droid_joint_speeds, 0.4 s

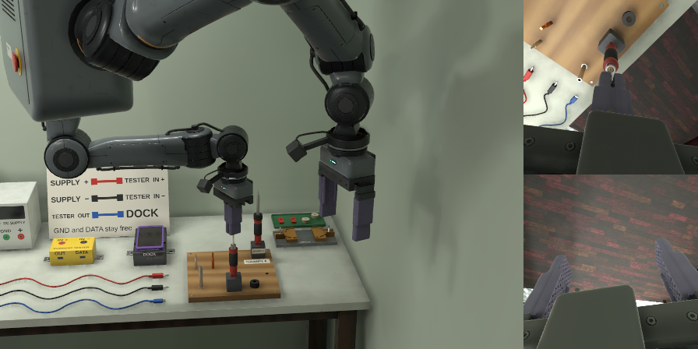R joints -27 121 6 127 -55 8 139, 350 -404 410, 0 0 -100, 0 -100 0, 94. L joints -5 1 -21 102 -6 -97 36, 376 107 174, 0 0 -100, 16 -99 0, 2. Torso joints 646. Base. Camera -292 -1397 948, 41 84 -36, 90 -44 0

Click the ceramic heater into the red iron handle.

[0.00, 0.00, 0.00, 0.00, 0.00, 0.00, 0.00, 0.00, 0.00, 0.00, 0.00, -0.02, 0.00, 0.02, 0.00, 0.74, 0.000, 0.000, 0.000, 0.000]
